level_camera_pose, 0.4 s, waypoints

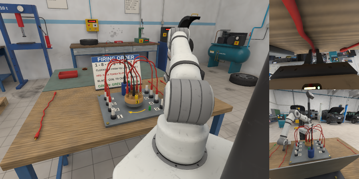R 311 460 779, 27 61 -74, 94 0 34, 13. Base. Camera 475, 0 40 91, 100 0 0
R578615445527561426594500534013 B500500500

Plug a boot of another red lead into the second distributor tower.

R585582445515587453588510546000
